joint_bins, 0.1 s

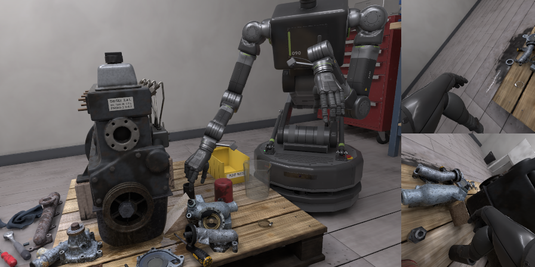R joints 31 21 -11 81 -6 -48 26, 567 -353 251, -4 -20 -98, 98 -18 0, 39, tips 15 10 124, 15 84 126, 6 44 74, -10 40 66, -22 39 60. L joints 34 -4 -37 134 -32 -115 37, 453 76 521, -6 -2 -100, -94 -34 6, 96, tips 15 12 123, 21 -106 124, 4 -106 125, -13 -107 122, -28 -104 102. Torso joints 9. Camera 1428 96 703, -87 -43 -25, -43 90 -5

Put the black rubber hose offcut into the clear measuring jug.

122 135 131 130 135 133 126 106 128 128 128 128 128 128 128 128 128 128 128 128 128 128 128 128 128 128 128 128 128 128 255 128 128 128 128 128 128 128 128 128 128 128 128 128 128 128 128
